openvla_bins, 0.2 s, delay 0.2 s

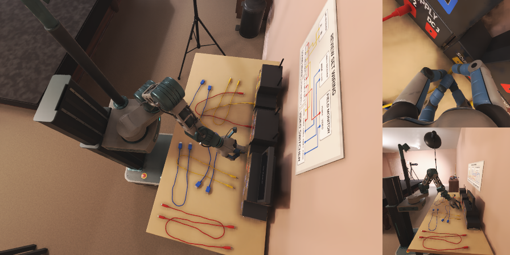R 250 132 1040, 71 36 61, -16 92 -36, 2, tips 0 -10 158, 31 0 157, 0 11 157, 8 0 143. Base. Camera 1064, -10 -37 -92

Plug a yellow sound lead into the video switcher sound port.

130 128 127 128 128 128 0 128 128 128 128 128 128 128 128 128 128 128 128 128 128 128
